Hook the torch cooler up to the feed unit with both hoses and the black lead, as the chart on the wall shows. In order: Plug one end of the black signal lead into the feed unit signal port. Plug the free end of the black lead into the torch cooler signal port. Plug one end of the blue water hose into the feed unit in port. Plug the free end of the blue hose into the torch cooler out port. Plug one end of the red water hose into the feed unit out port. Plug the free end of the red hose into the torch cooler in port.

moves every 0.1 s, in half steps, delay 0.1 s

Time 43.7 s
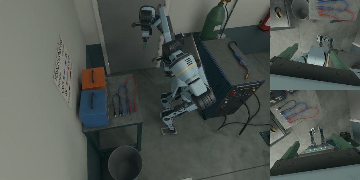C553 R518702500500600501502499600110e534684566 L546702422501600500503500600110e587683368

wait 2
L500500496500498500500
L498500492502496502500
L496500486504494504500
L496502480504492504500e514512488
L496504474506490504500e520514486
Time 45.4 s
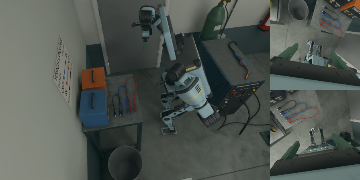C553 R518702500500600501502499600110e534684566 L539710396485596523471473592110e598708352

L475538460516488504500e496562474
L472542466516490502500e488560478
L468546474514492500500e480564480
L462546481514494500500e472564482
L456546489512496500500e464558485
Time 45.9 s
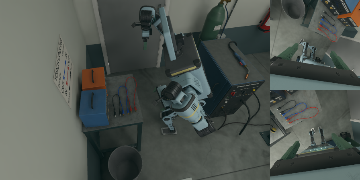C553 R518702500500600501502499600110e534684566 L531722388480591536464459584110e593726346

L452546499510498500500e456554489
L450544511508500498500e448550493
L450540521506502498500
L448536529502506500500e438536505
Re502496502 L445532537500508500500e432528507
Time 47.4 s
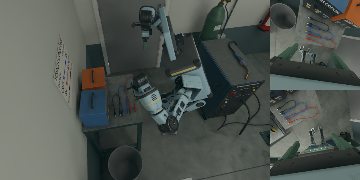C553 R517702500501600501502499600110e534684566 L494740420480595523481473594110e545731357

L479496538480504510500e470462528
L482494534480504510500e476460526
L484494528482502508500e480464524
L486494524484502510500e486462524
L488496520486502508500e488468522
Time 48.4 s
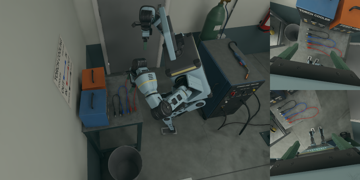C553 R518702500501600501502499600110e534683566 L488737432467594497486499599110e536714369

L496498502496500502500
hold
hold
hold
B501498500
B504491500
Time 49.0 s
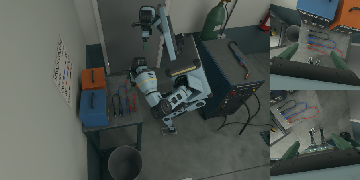C553 R518702500501600501502499600110e534683567 L487737432466594495486500599110e536713370

B508483500
L498500506 B510479500
B509482500
B506490500
hold
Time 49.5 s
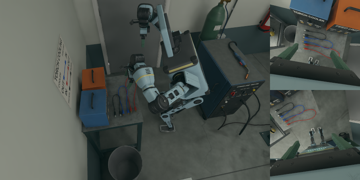C553 R513702510501600500502500600110e530683575 L483737442466594495486501599110e532713378

hold
hold
hold
hold
hold
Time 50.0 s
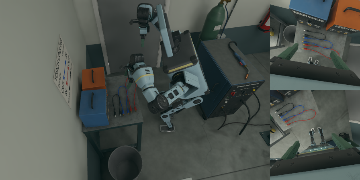C553 R513702509501600501502499600110e530683575 L483737441466594495486500599110e532713378

hold
hold
E503504
E505507
E505507
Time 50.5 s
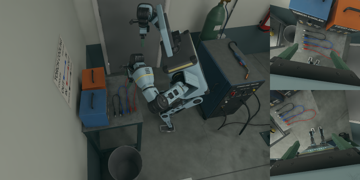C553 R513702509501600501502499600110e530683575 L483737441466594495486500599110e532713378

hold
hold
hold
hold
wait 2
R489508516 L496504498500496500500
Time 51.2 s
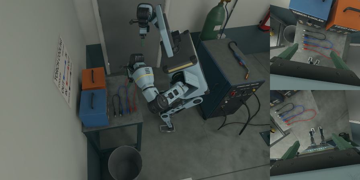C553 R513702509501600501502499600110e530683575 L483737441466594495486500599110e532713378

R477518533 L492510494498490502495
R466526553 L486518492498484502500
R462532565 L480524489498478504495
R463532577e498530564 L474530485496470504500
R471528585e510526570 L473538481494464506494
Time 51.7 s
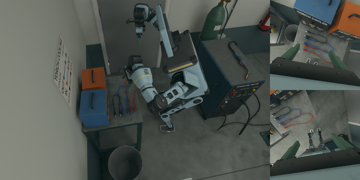C553 R505709524501600500502500600110e528690588 L479742438465593487468502595100e530714379

R485518592e523518575 L469542479494460506500
R501512594e535512575 L467544477496456506494
R513504594e547506576 L465546475494456508500
R519502593e556502570 L467546475494456508494e481502517
R521500585e558500562 L467544477494456508500e481500521
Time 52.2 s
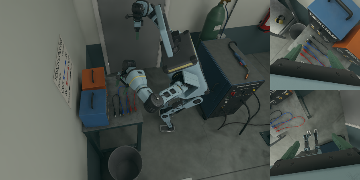C553 R505712549500600500502500600110e538694609 L469755432469589468433503574082e525716383

R519500575e554500550 L467546477494456508494e479500523
R512500558e543500535 L469548477494456508500e479498527
R507502540500500500500e527504525 L471546479496456506493e479494529
R503502518 L473548481496456506500e477500531
L477552483494456508479
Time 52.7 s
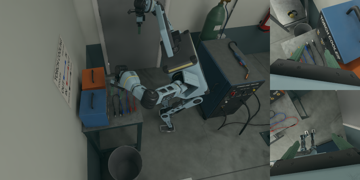C553 R508712563500600500502500600110e548695618 L461768426481586452408501540069e519716390

L482568487496458514500
L486580490497460522474
R500500500 L494586494497464522500
L498582496497468520500
L498574500498480512500
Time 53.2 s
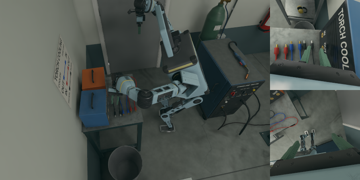C553 R508712563500600500502500600110e548695618 L458789424486581444401486504029e513726395

L500566500
L500548500
L500532500
L500516500
hold
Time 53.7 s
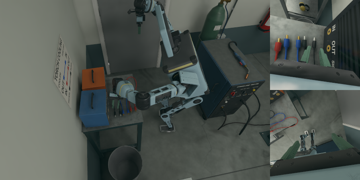C553 R508712563500600500502500600110e548695618 L458801424486581443401484501029e511732396

hold
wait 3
L498518490500502500497
L497534478500504500496
L495540472
L493536474
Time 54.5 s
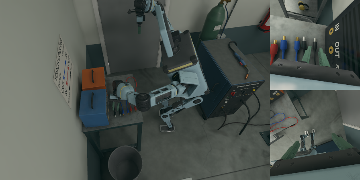C553 R508712563500600500502500600110e548695618 L458807420485581443401484503025e512735394

L495532478
L497524484e502504496
L498514490
hold
hold
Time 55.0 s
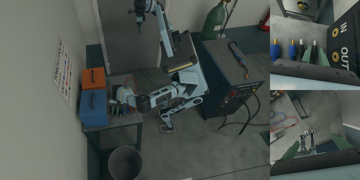C553 R508712563500600500502500600110e548695618 L457812416485581443401484503025e512737393

L500500500500500500475
hold
hold
hold
hold
hold
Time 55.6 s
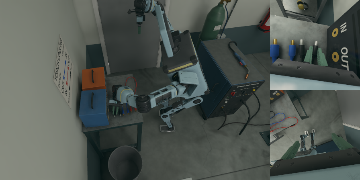C553 R508712563500600500502500600110e548695618 L457812416485581443401484503017e512737393

L508488508498504496500
L517472519498510488500
L527456531499514480500
L531448541497518478500
L514454551497530484500
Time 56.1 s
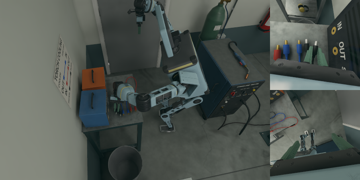C553 R508712563500600500502500600110e548695618 L462803422489581443401497514017e512732395

L498466558498540492500
L488476564500546498500
L484480569500548500500
L484482571500548500500
L484486571500548500500
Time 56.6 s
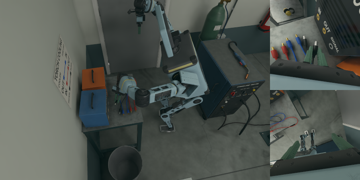C553 R508712563500600500502500600110e548695618 L459796440469582451416500554017e510728401

L484492571500548500500
L481496573500550500500e491490526
L483500575502550500500e491492526
L483504577502548500500e491500522
L485508574500546500500e491502522
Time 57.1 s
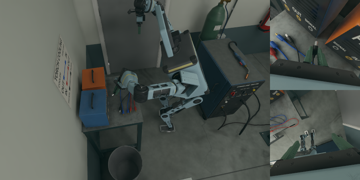C553 R508712563500600500502500600110e548694618 L455795461451582471449500586017e507726407

L486510568500544500500
L480512549500538500500
L475516529500530500500
L474518511500522500500
L478514501502514500500
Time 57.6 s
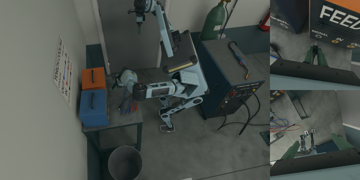C553 R508712563500600500502500600110e548695618 L450799472444582488479501598017e506728410

L488508498502508502500
L496502498500502502500
hold
hold
hold
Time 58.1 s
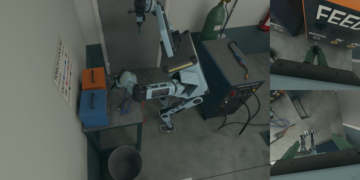C553 R508712563500600500502500600110e548695618 L448800472443582490482500598017e506729409

hold
hold
hold
hold
hold
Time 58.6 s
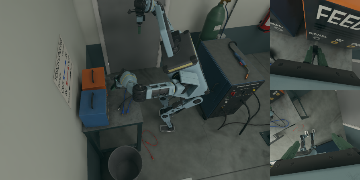C553 R508712563500600500502500600110e548695618 L448800472443582490482500598017e506729409

hold
hold
hold
hold
hold
hold
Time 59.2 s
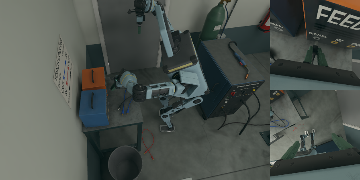C553 R508712563500600500502500600110e548695618 L448800472443582490482500598017e506729409

hold
L498502498
L494506498
L492508498
L490506498
L490502498
L490500498
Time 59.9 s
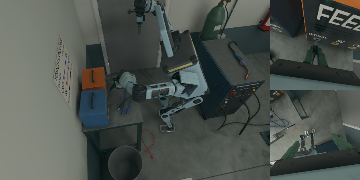C553 R508712563500600500502500600110e548695618 L446802472443582490482500598017e506730410

L490500498
L488500498
L488500498
L490500498
L488500498500500500500
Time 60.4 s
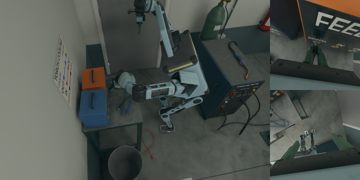C553 R508712563500600500502500600110e548695618 L443802471443582490482500598017e506731410

L486500498
L484500497
L486500498
L486500496
L482500495
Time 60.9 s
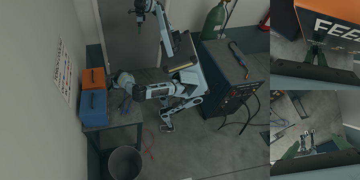C553 R509712563500600500502500600110e548695618 L442802471444582490482500598017e505731411

L480500495
L478500495
L480500495
L478500495
L476500495
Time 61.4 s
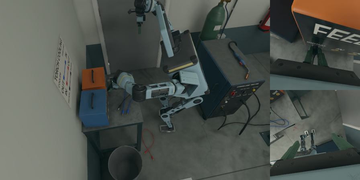C553 R509712563500600500502500600110e548695618 L441802471445583490483500598017e505731411

L496502500500500500500
L496502500500500502500
hold
hold
hold
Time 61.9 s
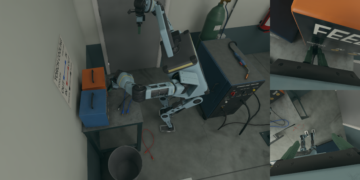C553 R508712563500600500502500600110e548695618 L441802471445583490483500598017e505731411

hold
L498500500500500504500
L502500500
hold
hold
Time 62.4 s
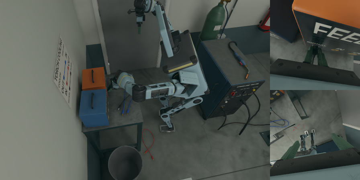C553 R508712563500600500502500600110e548695618 L441802471443582490483500598017e505731410

hold
E500509
E500532
E499562
E499583
E500583
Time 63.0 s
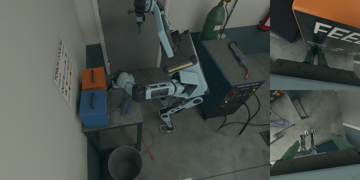C553 R508712563500600500502500600110e548695618 L441802471443582490483500598017e505731410

E500561
hold
hold
hold
hold
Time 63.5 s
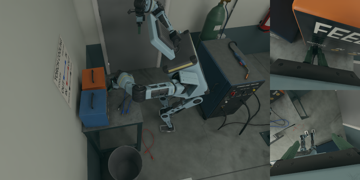C553 R508712563500600500502500600110e548695618 L441802471443582490483500598017e505731410

hold
hold
L502500500500500500515
L502500500500500500513
hold
hold
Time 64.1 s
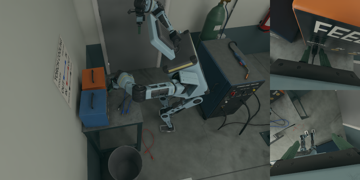C553 R508712563500600500502500600110e548695618 L441802471443582490483500598030e505731410

hold
L508492500500498500500
L518480503500496500500
L532468501500492500500
L546460495500488500503
L559462480500478500500
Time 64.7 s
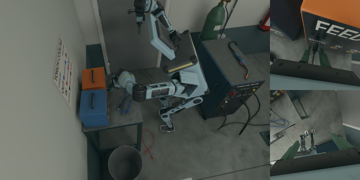C553 R508712563500600500502500600110e548695618 L446797471444582487478500598030e507727409

L567468460500466500500
L556478452500458498495
L538488453500456498500
L524496453500454498500
L518500451500454500505e502498496
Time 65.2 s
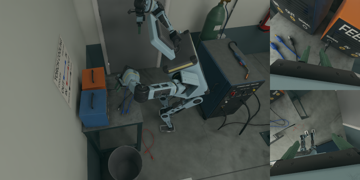C553 R508712563500600500502500600110e548695618 L460790460451582469447500585033e509724405

L518508451500454500500e502498496
L520516453500456500500
L523526455500458500500
L527536457500460500500
L527540463500466498500
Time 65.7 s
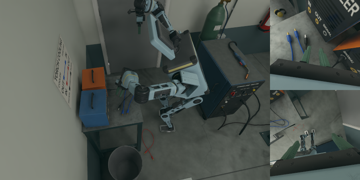C553 R508712563500600500502500600110e548695618 L465794446468582452417500555028e509726403

L523536471500474500500
L517528479500482500503
L510518486500488500500
L506510492500492500496
hold
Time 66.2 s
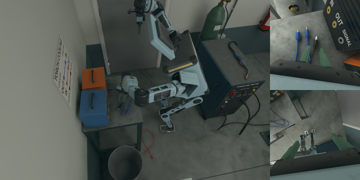C553 R508712563500600500502500600110e548695618 L470802440478582447407500538030e509731401

hold
hold
hold
L492512490500502500500
L487524482500504500500
L485528480
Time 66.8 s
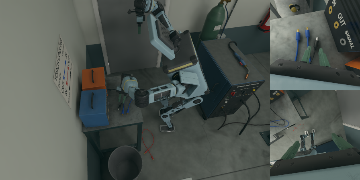C553 R508712563500600500502500600110e548695618 L469805438478582447408500538027e510732400

L489524482500502500500
L491522484
L493520484
L494518486
L496516490
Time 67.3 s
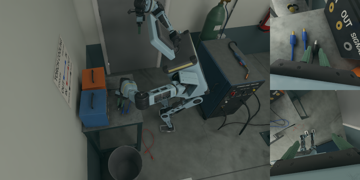C553 R508712563500600500502500600110e548695618 L466811433478582447408500539027e510735398

L498510494
hold
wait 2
L500500500
L500502500500500500473
hold
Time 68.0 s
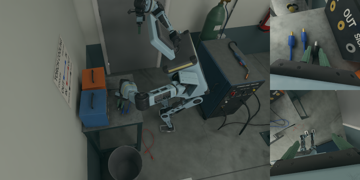C553 R508712563500600500502500600110e548695618 L466812433478582447408500539019e510736397

L500502500
hold
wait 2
L498486498500504500500
L496468498500508500500
L496452498500512500500
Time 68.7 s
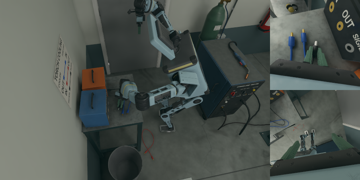C553 R508712563500600500502500600110e548695618 L465809432476582448409500542017e511734396

L494446500500518500500
L492462504500528500500
L492484506498538500500e515480482
L492494506498542500500
L492494510500544500500
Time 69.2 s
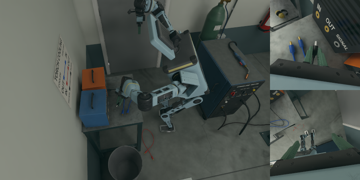C553 R508712563500600500502500600110e548695618 L464801433462582457425500566017e515728391

L492496510500546500500
L492494512500546500500
L492496512500544500500
L492496512500544500500
L492498510500542500500
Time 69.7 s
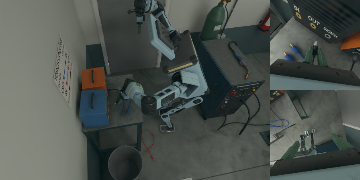C553 R508712563500600500502500600110e548695618 L461799437447582477460500591017e521728383

L492500508500540500500
L486504508500534500500e517496483
L478508505500526500500
L476510503500518498500
L480514499500510498500
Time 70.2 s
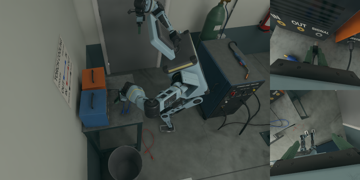C553 R508712563500600500502500600110e548695618 L457801438443582492487500599017e524728379

L488508500500504500500
L496502500500502502500
hold
hold
hold
hold
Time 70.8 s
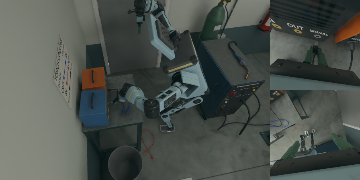C553 R508712563500600500502500600110e548695618 L455802438443582494490500599017e524729379

hold
L498500500
L494502500
L490502500
L490500500
L490500500
L488500498
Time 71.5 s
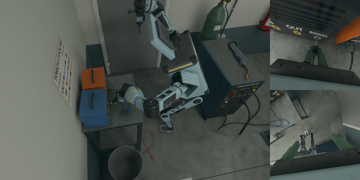C553 R508712563500600500502500600110e548695618 L453802438443582494490500599017e523729380

L488500498
L490500498
L490500498
L490500500
L490500500
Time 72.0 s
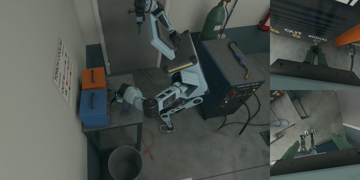C553 R508712563500600500502500600110e548695618 L450802438443582494489500599017e523729381

L488500500
L486502498
L486502498
L486502498
L486502498
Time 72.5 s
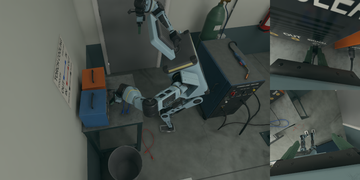C553 R508712563500600500502500600110e548695618 L448802438443582494489500599017e522729382

L484502497500500500500
L482502497
L480502497
L480502497
L480502497
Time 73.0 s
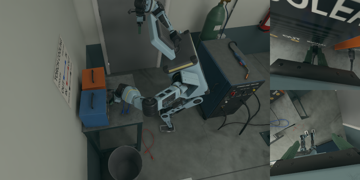C553 R508712563500600500502500600110e548695618 L447802437444583494489500599017e521729383

L478502497
L498502500500500500500
L498502500500500502500
hold
L496502500
